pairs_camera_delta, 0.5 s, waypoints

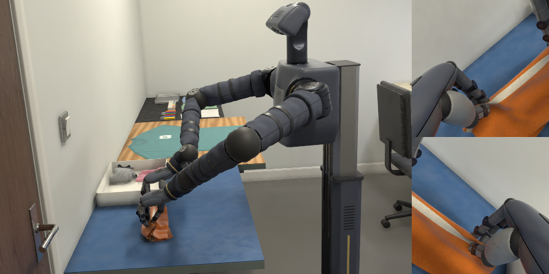R -201 236 1817, -21 96 18, -96 -16 -25, 2, tips 17 33 124, 22 50 126, 4 50 125, -13 47 122, -27 49 109. L -190 279 1662, -20 92 34, 97 24 -8, 0, tips 15 -36 124, 19 -50 125, 4 -52 124, -12 -45 121, -28 -49 109. Base. Camera 748, -6 -96 -26

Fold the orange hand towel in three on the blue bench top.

R: position x=-25 y=+36 z=+6 rotation rx=+1.2 ry=+1.6 rz=-6.4 grip=-2 thumb thumb_x=-1 thumb_y=+18 thumb_z=-6 index index_x=-2 index_y=-12 index_z=-5 middle middle_x=+0 middle_y=-3 middle_z=-1 ring ring_x=+0 ring_y=+1 ring_z=-1 little little_x=+0 little_y=+1 little_z=+0 | L: position x=-24 y=+36 z=+6 rotation rx=-1.2 ry=+2.0 rz=-6.3 thumb thumb_x=+2 thumb_y=-17 thumb_z=-6 index index_x=+0 index_y=+12 index_z=-5 middle middle_x=+0 middle_y=+1 middle_z=-1 ring ring_x=+0 ring_y=+1 ring_z=+0 little little_x=+0 little_y=+0 little_z=+0 | base forward=+0 left=+0 turn_left=+0.0
